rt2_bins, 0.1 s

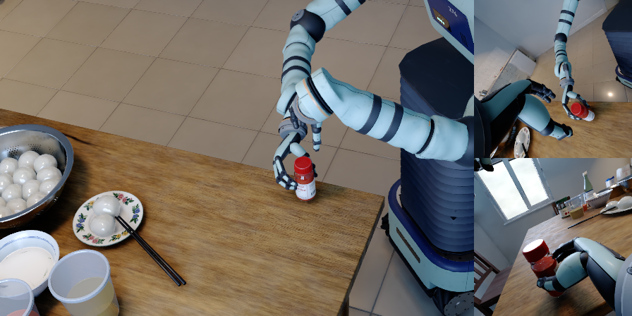R 603 168 58, -16 93 -34, 99 17 -1, 36, tips 13 13 105, 17 61 105, 3 62 105. L 599 216 230, 3 -1 -100, 0 100 -1, 61, tips 13 -3 105, 18 -76 106, 3 -76 105. Camera 965 1173 1188, -16 -70 -70, -93 35 -14

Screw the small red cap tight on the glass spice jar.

0 128 128 126 128 128 128 190 128 128 128 128 128 128 128 128 128 128 133 131 128 128 128 63 128 128 128 128 128 128 128 128 128
